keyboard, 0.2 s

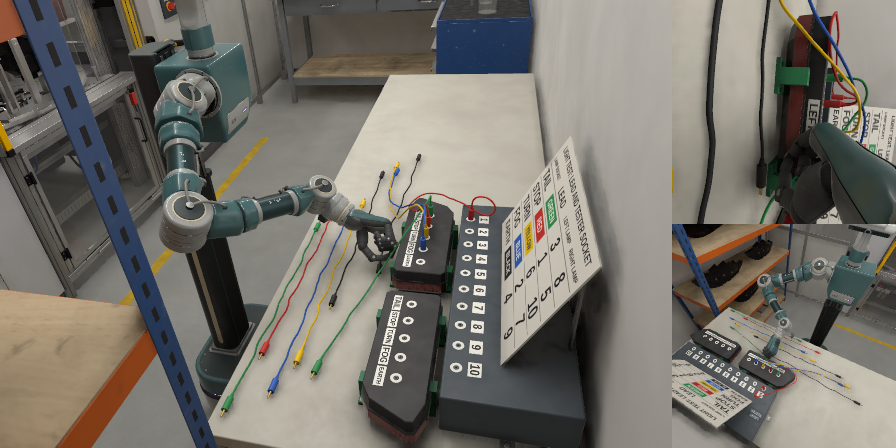R 42 759 963, 25 66 -71, 94 0 33, 0, tips 16 42 106, 19 51 107, 6 43 69, -10 40 61, -21 40 55. Base. Camera 788, -5 55 83, 100 10 0

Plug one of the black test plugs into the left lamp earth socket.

> a5 f1 e4 z2 thumb -2 -23 8 index -4 22 7 middle 0 1 1 ring 0 0 3 little 0 -1 4
